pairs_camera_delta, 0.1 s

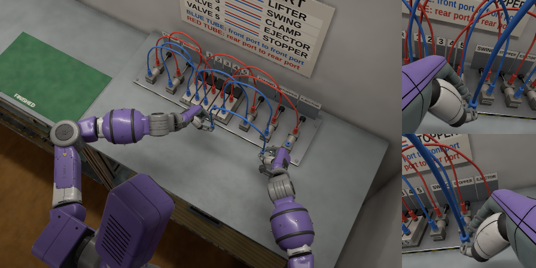R 216 65 1446, -47 -14 87, 72 -64 28, 2, tips 13 35 124, 16 59 126, 6 45 63, -10 43 56. L 36 -30 1499, 70 48 53, -28 87 -42, 1, tips 13 -35 124, 16 -59 126, 6 -45 63, -10 -43 56. Base. Camera 1482, -3 -44 -90

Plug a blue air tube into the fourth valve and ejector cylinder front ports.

R: position x=+1 y=+0 z=+0 rotation rx=+0.0 ry=+0.2 rz=+0.4 grip=-2 thumb thumb_x=+2 thumb_y=+12 thumb_z=-4 index index_x=+1 index_y=-13 index_z=-5 middle middle_x=+0 middle_y=+0 middle_z=+0 ring ring_x=+0 ring_y=+0 ring_z=+0 | L: position x=+0 y=-1 z=+1 rotation rx=+0.0 ry=-0.3 rz=-0.7 grip=-1 thumb thumb_x=+2 thumb_y=-13 thumb_z=-4 index index_x=+2 index_y=+14 index_z=-5 middle middle_x=+0 middle_y=+0 middle_z=+0 ring ring_x=+0 ring_y=+0 ring_z=+0
